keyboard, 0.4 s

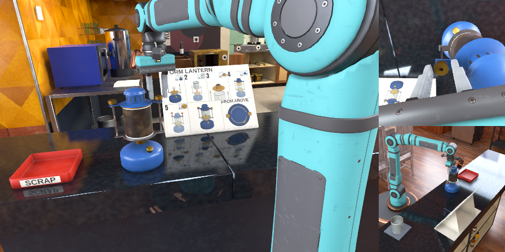R -106 188 769, 0 100 0, -91 0 -42, 34. Camera 1224, -1 36 93, 100 3 0

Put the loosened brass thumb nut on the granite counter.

> d1 e1 x34
